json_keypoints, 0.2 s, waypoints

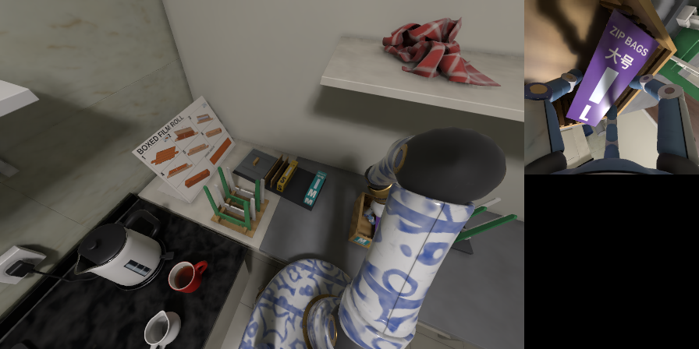R 445 -141 899, 0 -55 -84, -2 -84 55, 68, tips 0 -55 147, 31 18 146, -30 18 146. Base. Camera 9 181 1526, 57 25 -78, 40 -92 0
{"arm": {"points": [444.9, -75.3, 999.4, 446.2, -104.5, 875.0, 444.1, -177.8, 923.1], "thumb": [0.0, -54.5, 146.6], "index": [30.7, 18.4, 146.0], "middle": [-30.3, 18.1, 146.2]}, "base": [0.0, 0.0, 0.000]}

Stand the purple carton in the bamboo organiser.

{"arm": {"points": [445.1, -74.8, 1000.0, 446.8, -94.8, 869.6, 444.1, -186.5, 929.7], "thumb": [0.0, -57.8, 146.6], "index": [43.3, 24.7, 145.9], "middle": [-44.3, 26.1, 146.2]}, "base": [0.0, -0.2, 0.000]}
